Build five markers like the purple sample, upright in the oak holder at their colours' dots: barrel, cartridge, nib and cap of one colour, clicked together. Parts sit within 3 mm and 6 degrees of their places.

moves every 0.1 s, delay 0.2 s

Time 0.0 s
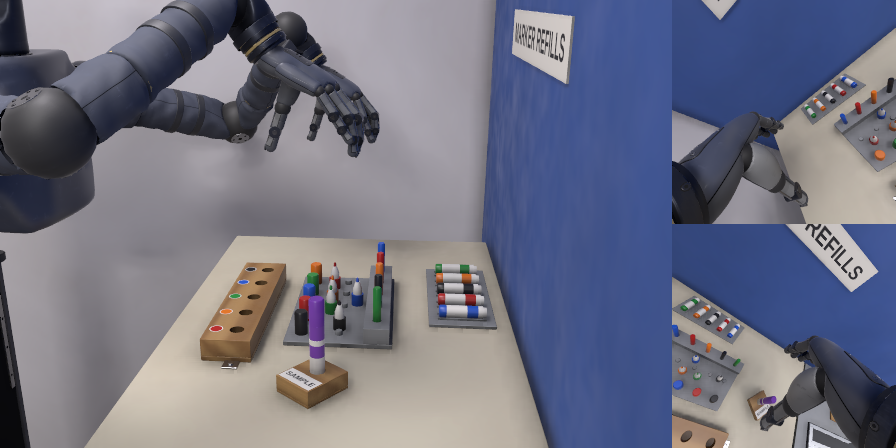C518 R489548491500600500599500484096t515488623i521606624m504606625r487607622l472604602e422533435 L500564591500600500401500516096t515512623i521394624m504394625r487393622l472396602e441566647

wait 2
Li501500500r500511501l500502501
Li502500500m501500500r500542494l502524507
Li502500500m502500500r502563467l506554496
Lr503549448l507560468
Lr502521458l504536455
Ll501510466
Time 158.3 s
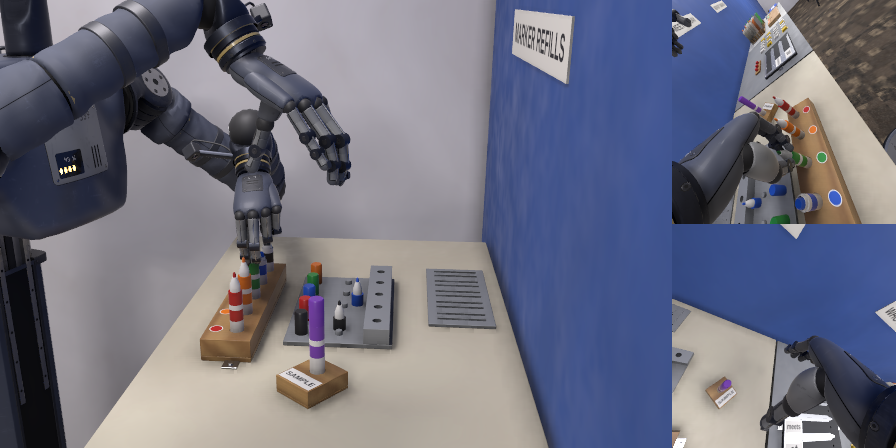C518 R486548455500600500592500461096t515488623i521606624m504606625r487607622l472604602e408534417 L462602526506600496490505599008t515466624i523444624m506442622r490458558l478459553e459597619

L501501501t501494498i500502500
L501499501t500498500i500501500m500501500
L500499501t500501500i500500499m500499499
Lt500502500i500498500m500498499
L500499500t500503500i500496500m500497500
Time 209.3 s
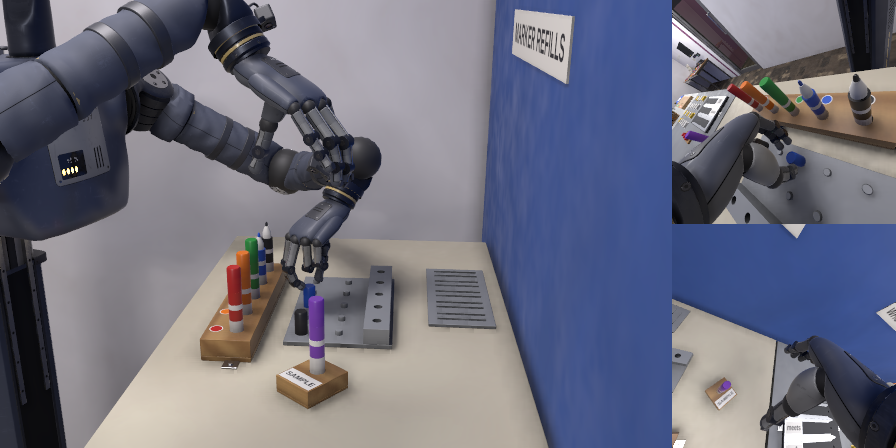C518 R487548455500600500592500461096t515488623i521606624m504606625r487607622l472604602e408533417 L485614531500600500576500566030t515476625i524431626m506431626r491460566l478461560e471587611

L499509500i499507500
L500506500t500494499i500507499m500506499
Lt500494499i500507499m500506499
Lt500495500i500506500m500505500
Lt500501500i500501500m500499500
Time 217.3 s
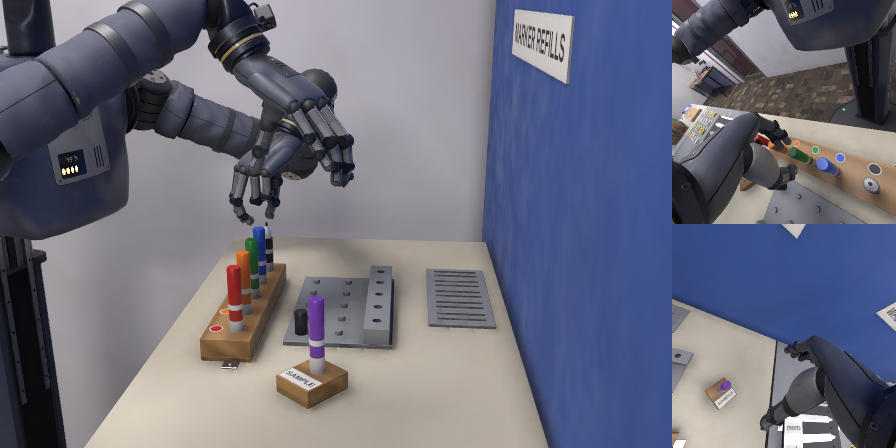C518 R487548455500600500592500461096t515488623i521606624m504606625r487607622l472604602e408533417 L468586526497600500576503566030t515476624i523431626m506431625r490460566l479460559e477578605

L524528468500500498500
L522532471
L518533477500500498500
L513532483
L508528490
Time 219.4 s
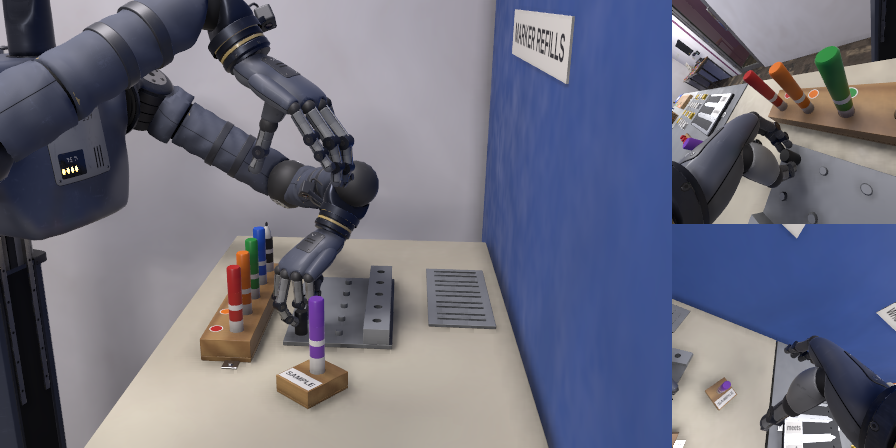C518 R487548455500600500592500461096t515488623i521606624m504606625r487607622l472604602e408533417 L483618506500600500576500565019t515471624i523438625m506437626r490460566l479460559e474588589

Lt500501500i500504500m500501500
Lt500496499i500501500m500502499
Lt501491498i500501499m500503498r500499498l500500499
Lt501489497i500502499m500504498r500500497l500500497
L500495500i499504498m500505498r500500497
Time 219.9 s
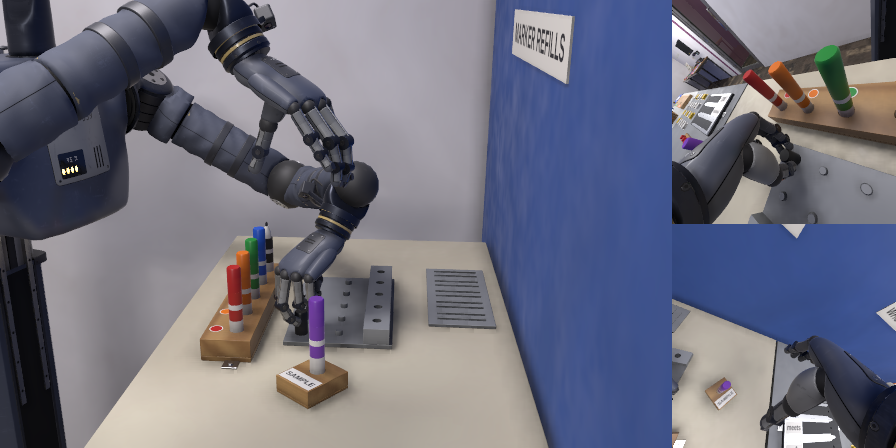C518 R487548455500600500592500461096t515488623i521606624m504606625r487607622l472604602e408533417 L483618506500600500576500565015t515470624i524440625m506440625r490460565l479460559e474588589

L499488501r500500497l501499498
L497477507r500500497l501499498
L495469514i499504499r500500497l501499498
L492464523
L489463532r500499497l500500498e504487528
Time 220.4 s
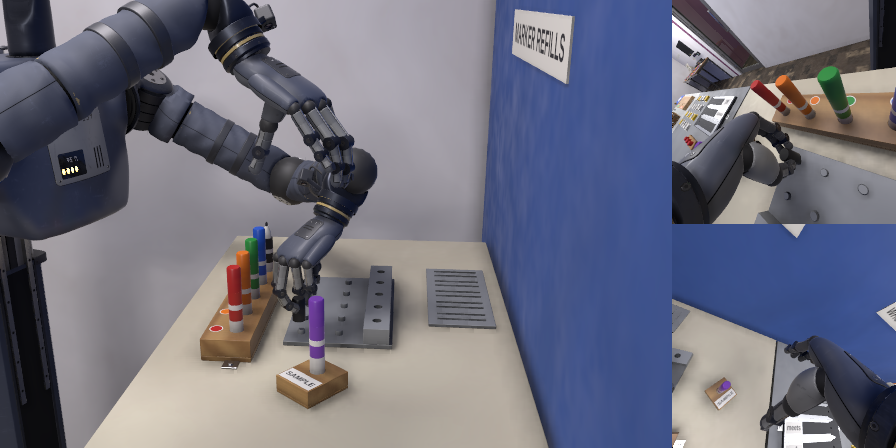C518 R487548455500600500592500461096t515488623i521606624m504606625r487607622l472604602e408533417 L482610508500600500576500565014t515469624i523440625m507440625r490460561l479459555e476585591

L487464537500500500500
L486466539r500499498l500500498
L485468541
L485471543r500499498l500499498
L484474544
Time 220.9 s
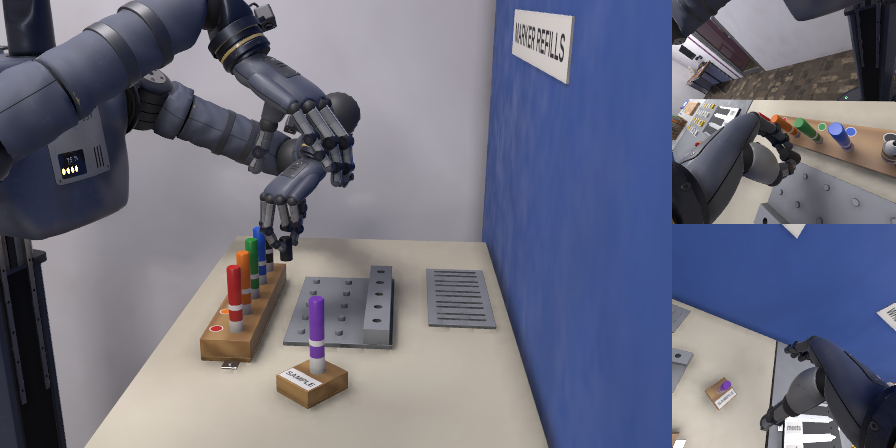C518 R487548455500600500592500461096t515488623i521606624m504606625r487607622l472604602e408533417 L475591528501600500576499566014t515469624i523440625m507440625r490459557l479459552e476578608

L484478545
L485485543r499498499
L487494538
L490504528
L493512519
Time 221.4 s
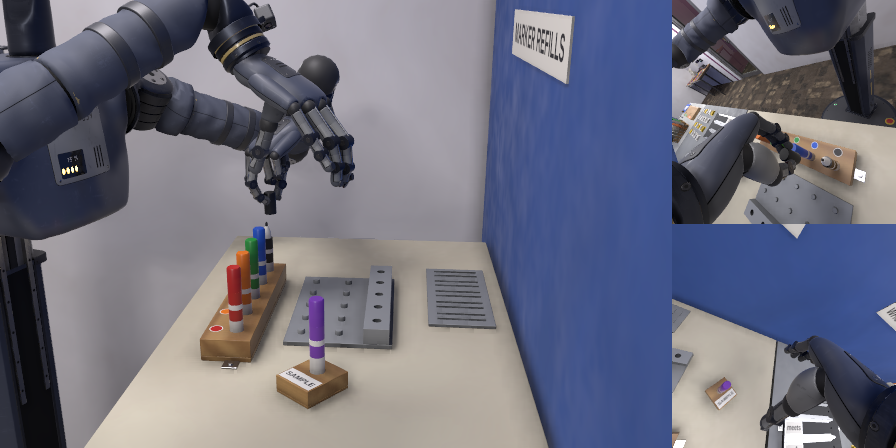C518 R486548455500600500592500461096t515488623i521606624m504606625r487607622l472604602e408533417 L467581551501600500576499566014t515469624i523440625m507440625r490457555l478458551e470573629

L497513510
L499510503
L500505500
L500502500
hold
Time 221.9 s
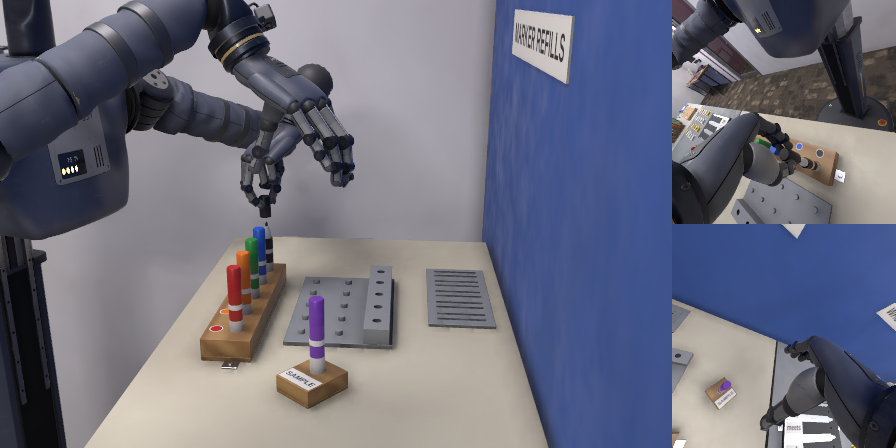C518 R487548455500600500592500461096t515488623i521606624m504606625r487607622l472604602e408533417 L465586556500600500576500565014t515469624i523440625m507440625r490457555l478458551e464573636

L500500500
hold
L501503499500500501500
L502506499500500502500
L501509500
L500511500
L500514500
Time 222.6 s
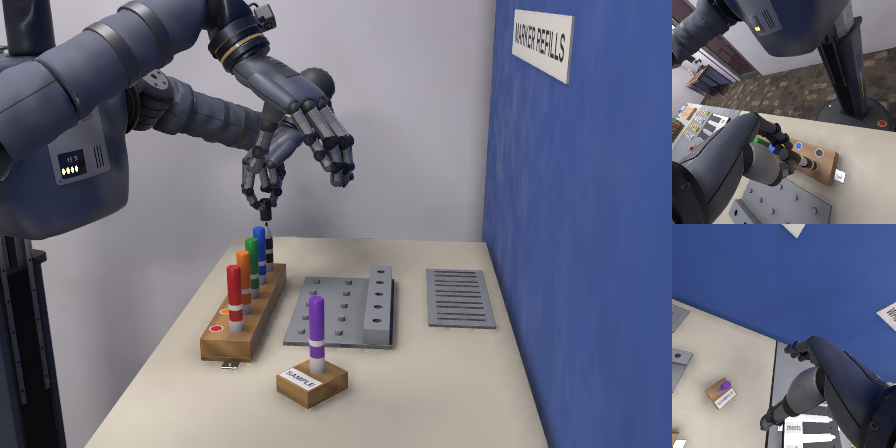C518 R487548455500600500592500461096t515488623i521606624m504606625r487607622l472604602e408533417 L465588556499600500576501565014t515469624i523440625m507440625r490457555l478458551e464574636

L500516500t500494498i500503499m499504498
L500513500t500498500i500501500m500501500
L500508500t500501500i500499500m500499500
L500504500t500502500i500498500m500498500
Lt500503500i500496500m500496500
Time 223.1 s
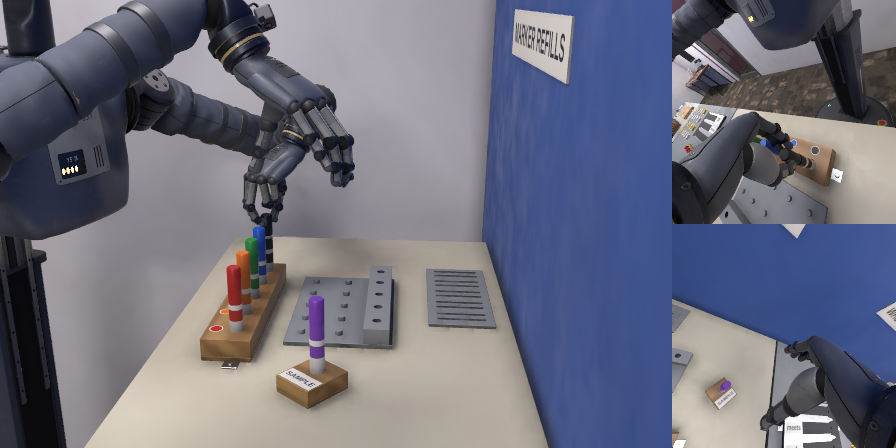C518 R487548455500600500592500461096t515488623i521606624m504606625r487607622l472604602e408533417 L465595556499600500576501565015t515470624i524440625m506440626r490457555l478458551e462576637

Lt500504500i500495500m500495500
Lt500504500i500494500m500493500r500502504l500502504
Ll500501503
Lt500501500i500497500r500502507l501502506
L500499500r500500504l501500503
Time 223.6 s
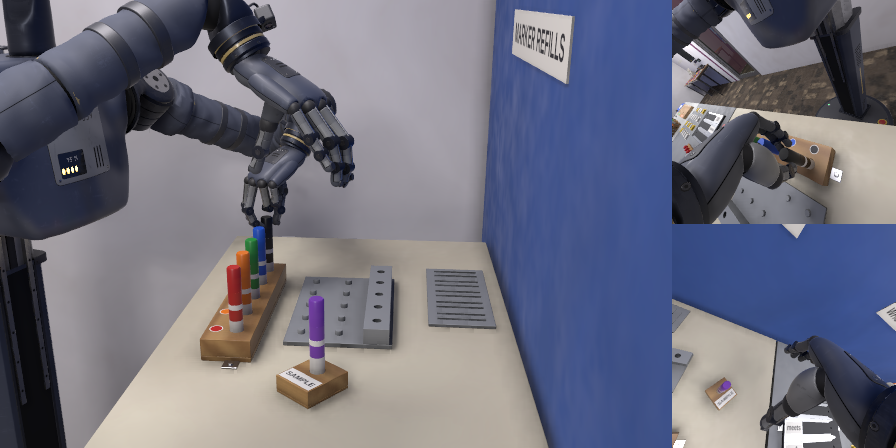C518 R487548455500600500592500461096t515488623i521606624m504606625r487607622l472604602e408533417 L465596556499600500576501565027t515475624i524433625m506432625r490458558l478460553e461576637

L500495500r500500502l500500503
L499490500r500500502l500500502
L499488499
L498488498r500500502
L496490497r500500502l501500501
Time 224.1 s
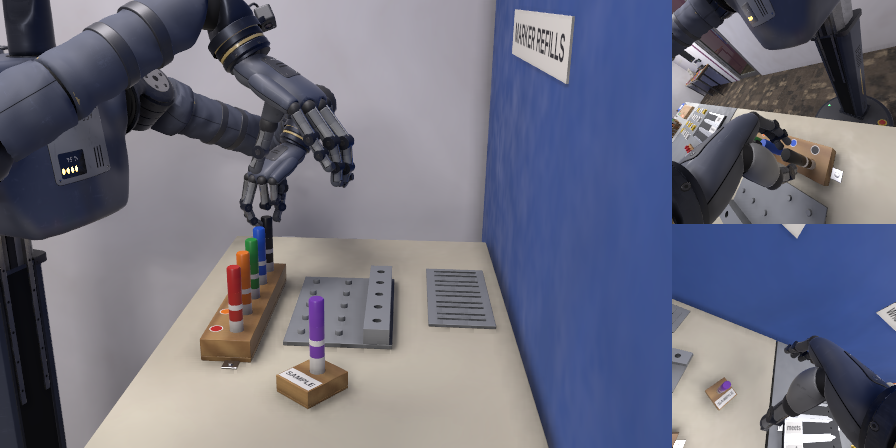C518 R487548455500600500592500461096t515488623i521606624m504606625r487607622l472604602e408533417 L465593556499600500576501566029t515475624i524431625m506431626r490459563l478460558e463575636

L493492495
L492496494r500501501
L492499493
L494502495
L496504497
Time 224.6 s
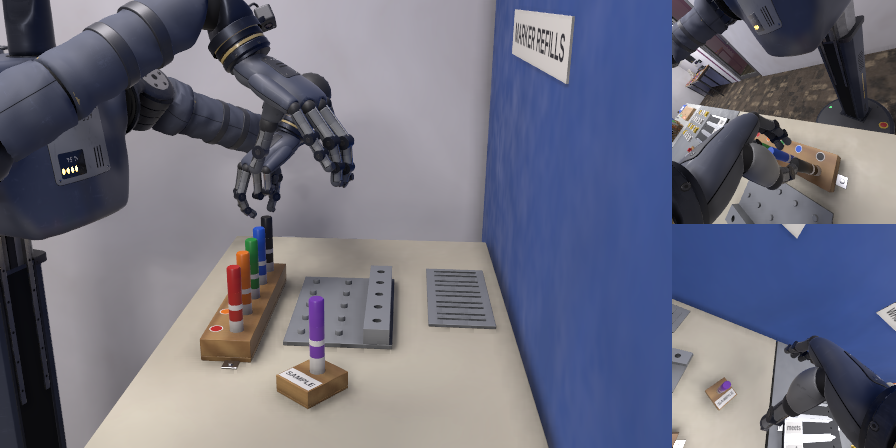C518 R487548455500600500592500461096t515488623i521606624m504606625r487607622l472604602e408533417 L462589554499600500576501565029t515475624i524431625m506431626r490460566l479460559e465575634

L498507499
L499509500
L500511500
L501515500
L501517500t499503501
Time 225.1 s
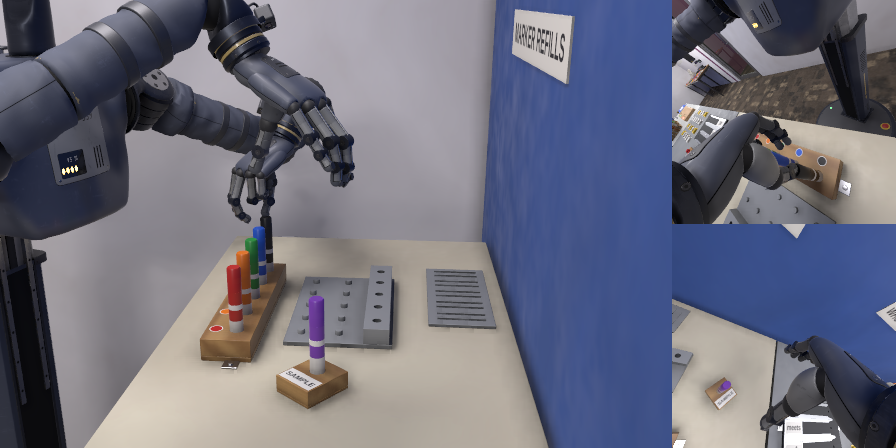C518 R486548455500600500592500461096t515488623i521606624m504606625r487607622l472604602e408533417 L461591553499600500576501566028t516474624i524431625m506431626r490460566l479460559e464576634

L502520500t498505502
L502520500499500502500t497508503
Lt496512504
L501514500t495516505
L501508501t496519506
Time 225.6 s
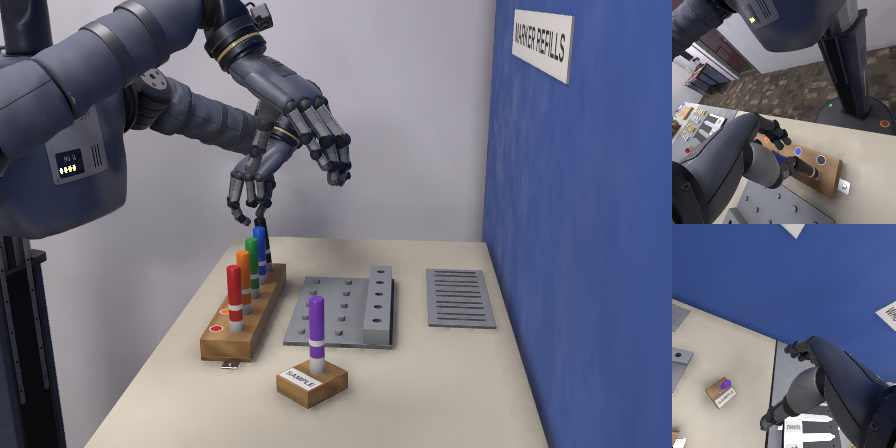C518 R486548455500600500592500461096t515488623i521606624m504606625r487607622l472604602e408533417 L461592552500600501575499566019t517465620i524431625m506431626r490460566l479460559e464576634

L502502501t496521506
L502497501t496519504
L501493500t498512501
L500490500t500503500
L500492500t502492499
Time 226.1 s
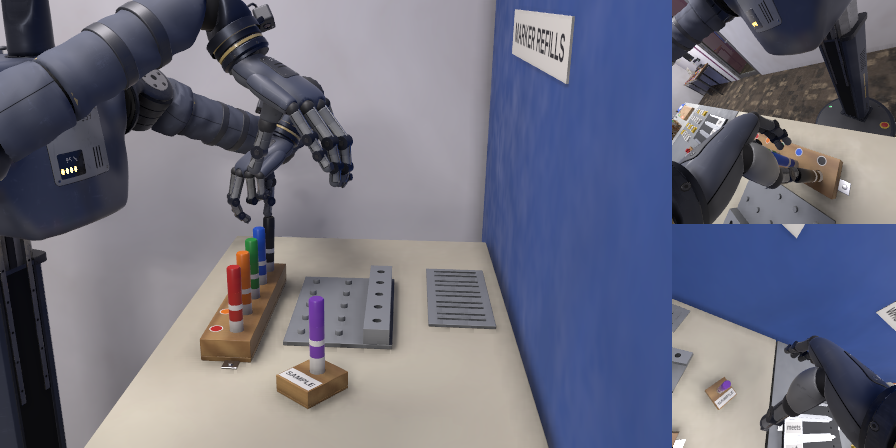C518 R487548455500600500592500461096t515488623i521606624m504606625r487607622l472604602e408533417 L461590553499600500575500566039t513485626i524431625m506431626r490460566l479460559e465576633

Lt502489498
L500499500t502491498
Lt501496499
hold
hold
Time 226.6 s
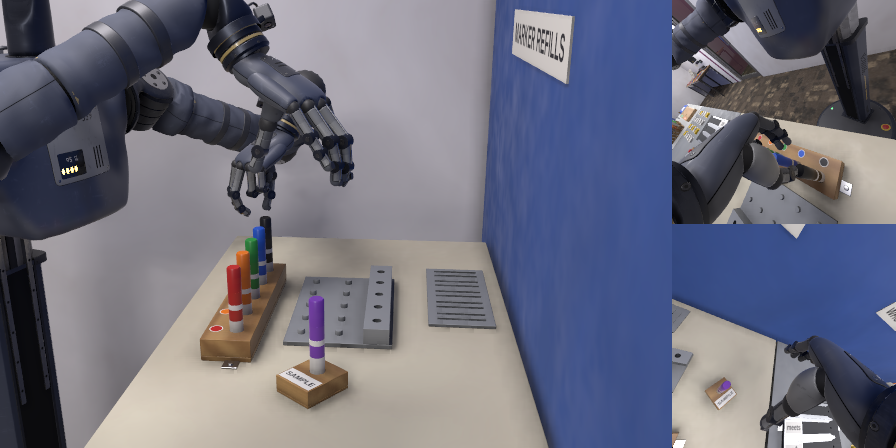C518 R487548455500600500592500461096t515488623i521606624m504606625r487607622l472604602e408533417 L461587552498600500575501566030t515476624i524431625m506431626r490460566l479460559e465575633

hold
L501496500t500504500i500495500m500496500
L502491500t500513500i500487500m500487500
L505483499t500516500i500484500m500485500
L508475499i500489500
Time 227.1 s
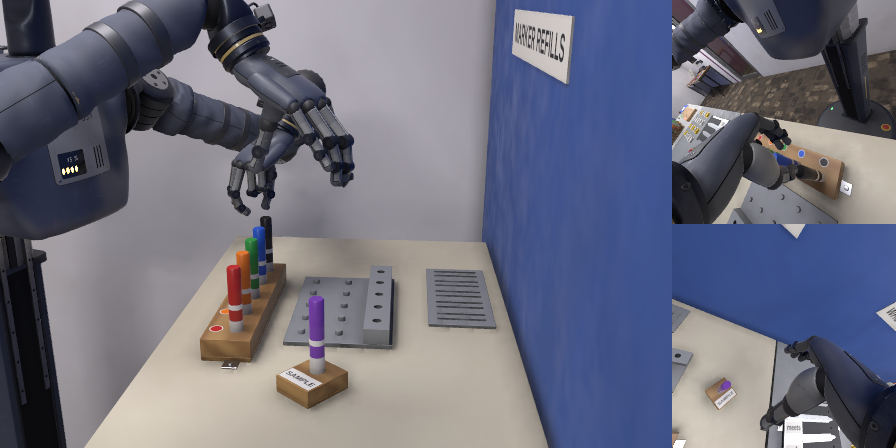C518 R487548455500600500592500461096t515488623i521606624m504606625r487607622l472604602e408533417 L461586553499600500575501566035t515478624i524428625m506428626r490460566l479460559e466575633

L510471499
L511470498e514485489
L510474499e511483494
L508480499e508481498
L505488500e505486498
